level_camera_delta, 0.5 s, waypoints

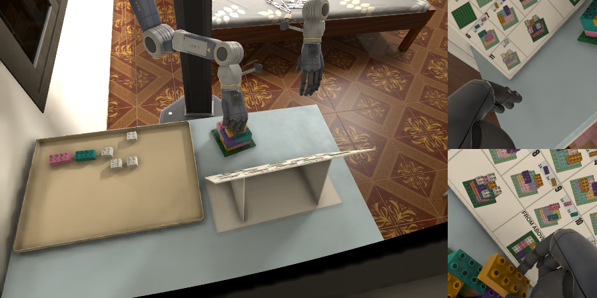R 53 718 552, -19 98 -8, 41 0 -91, 14, tips 17 27 124, 17 67 125, 6 45 62, -10 43 56, -22 42 51. L 311 704 768, 0 100 0, -3 0 100, 96, tips 15 12 123, 21 -106 124, 4 -106 125, -12 -107 122, -28 -104 102. Base. Camera 836, 3 84 55, 100 -4 0

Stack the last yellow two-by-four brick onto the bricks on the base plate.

R498527500500500501486t503531488i503469486m500500500r500500500l501499501 L500500500500500500500t500500500i500500500m500500500r500500500 B500500500
